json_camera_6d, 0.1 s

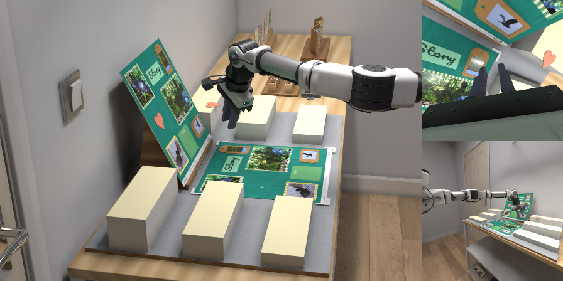R 49 -55 1714, -15 73 67, -46 -65 60, 24. Base. Camera 746, -3 -91 -41
{"arm": {"position": [0.049, -0.055, 1.714], "rotation": [-0.872, 0.218, -0.438, -0.465, -0.648, 0.603], "gripper": 0.024}, "base": [0.000, 0.000, 0.000]}

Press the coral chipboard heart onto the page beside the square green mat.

{"arm": {"position": [0.048, -0.076, 1.731], "rotation": [-0.791, 0.270, -0.549, -0.561, -0.679, 0.473], "gripper": 0.024}, "base": [0.000, 0.000, 0.000]}
